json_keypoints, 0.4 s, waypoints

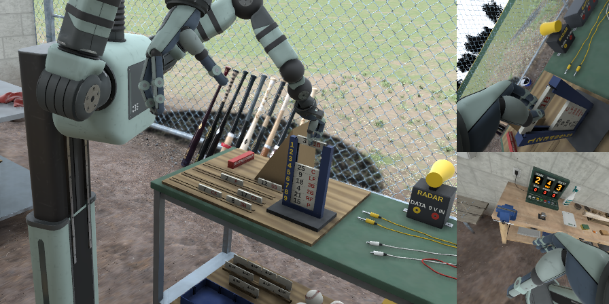R 398 -425 601, 48 -6 -88, -70 -63 -33, 81, tips 13 -10 103, 18 89 104, 3 90 105, -11 90 102. L 532 385 272, -5 -1 -100, -52 -85 3, 3, tips 13 -30 104, 17 -47 106, 3 -45 106, -10 -43 102. Base. Camera 599 -1021 766, -22 90 -37, 96 26 7
{"right": {"points": [341.3, -417.7, 705.9, 433.5, -393.1, 617.4, 363.3, -456.8, 583.8], "thumb": [12.5, -10.3, 103.3], "index": [17.8, 89.0, 104.3], "middle": [3.3, 89.6, 105.3], "ring": [-10.6, 89.9, 102.2]}, "left": {"points": [537.3, 385.6, 391.9, 525.6, 374.7, 272.4, 537.8, 394.6, 271.7], "thumb": [13.0, -29.9, 104.3], "index": [17.3, -46.8, 105.6], "middle": [3.2, -45.1, 106.1], "ring": [-10.5, -42.6, 101.6]}, "base": [0.0, 0.0, 0.000]}

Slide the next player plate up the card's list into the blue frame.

{"right": {"points": [340.8, -418.1, 705.9, 433.0, -393.4, 617.5, 362.9, -457.1, 583.8]}, "left": {"points": [535.3, 385.7, 349.0, 526.3, 375.7, 229.3, 537.1, 393.2, 228.8], "thumb": [14.0, -57.1, 92.2], "index": [16.3, -29.8, 97.6], "middle": [4.2, -38.1, 103.1], "ring": [-9.5, -38.6, 99.7]}, "base": [0.0, -0.1, 0.000]}
